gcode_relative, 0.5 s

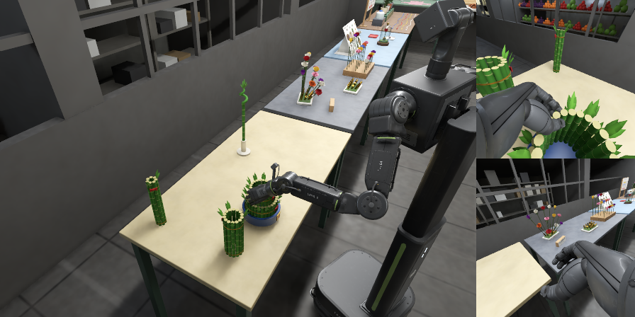R 332 -424 298, 44 63 -64, 82 -58 -1, 42, tips 13 12 105, 17 66 105, 3 67 105, -11 66 102, -23 69 92. L 368 536 152, 65 -24 -72, -23 -97 12, 8, tips 11 -28 105, 18 -49 107, 3 -49 107, -12 -45 101, -24 -62 92. Base. Camera -363 1137 1022, 65 -47 -59, -60 -80 -1

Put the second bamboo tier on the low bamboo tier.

T1 G91 G1 X-0.3 Y-0.1 Z0.1 A0.0 B0.0 C0.0 S42.1
T2 G91 G1 X0.0 Y0.3 Z-3.7 A0.0 B0.0 C0.0 S0.0
